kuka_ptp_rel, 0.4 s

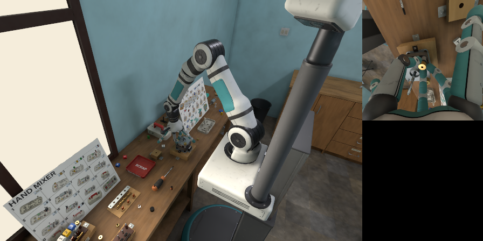R joints 13 34 118 -5 35 56, 467 -108 121, -14 -2 -99, 42 -91 -4, 17, tips 0 -17 147, 110 -36 132, 10 12 148, -8 14 148, -112 -36 130. Torso joints 742. Base. Camera -21 662 958, 41 -69 -60, -85 -52 2

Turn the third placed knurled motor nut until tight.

PTP_REL {A1 -2.58, A2 -1.97, A3 4.01, A4 -10.06, A5 -5.90, A6 -38.81}
GRIP(25.3)
SET_thumb({thumb_x 0.0, thumb_y -3.1, thumb_z -0.2})
SET_middle({middle_x 1.7, middle_y 2.7, middle_z -0.9})
SET_ring({ring_x -3.4, ring_y 3.3, ring_z -0.6})
SET_little({little_x -0.6, little_y 0.0, little_z -0.9})
